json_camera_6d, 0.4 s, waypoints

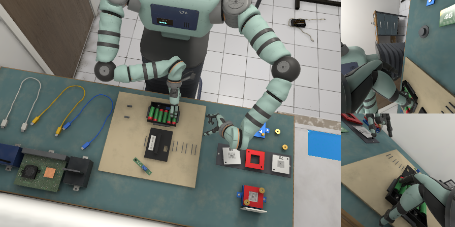R 26 -34 1266, 6 42 91, -17 90 -41, 81, tips 13 -11 103, 18 93 102, 2 93 104. L 154 48 1167, -68 21 70, -17 89 -43, 50, tips 12 3 105, 12 -82 105, 6 -37 62. Base. Camera 1200, 2 -37 -93
{"right": {"position": [0.026, -0.034, 1.266], "rotation": [0.983, 0.132, -0.128, -0.174, 0.898, -0.405], "gripper": 0.081, "thumb": [0.013, -0.011, 0.103], "index": [0.018, 0.093, 0.102], "middle": [0.002, 0.093, 0.104]}, "left": {"position": [0.154, 0.048, 1.167], "rotation": [0.712, 0.413, 0.568, -0.172, 0.887, -0.429], "gripper": 0.050, "thumb": [0.012, 0.003, 0.105], "index": [0.012, -0.082, 0.105], "middle": [0.006, -0.037, 0.062]}, "base": [0.000, 0.000, 0.000]}

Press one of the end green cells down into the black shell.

{"right": {"position": [0.006, -0.039, 1.247], "rotation": [0.985, 0.165, -0.060, -0.175, 0.916, -0.360], "gripper": 0.081, "thumb": [0.013, -0.011, 0.103], "index": [0.017, 0.087, 0.105], "middle": [0.004, 0.088, 0.105]}, "left": {"position": [0.155, 0.051, 1.168], "rotation": [0.712, 0.412, 0.568, -0.173, 0.887, -0.428], "gripper": 0.050, "thumb": [0.012, 0.003, 0.105], "index": [0.012, -0.082, 0.105], "middle": [0.006, -0.037, 0.062]}, "base": [0.000, 0.000, 0.000]}
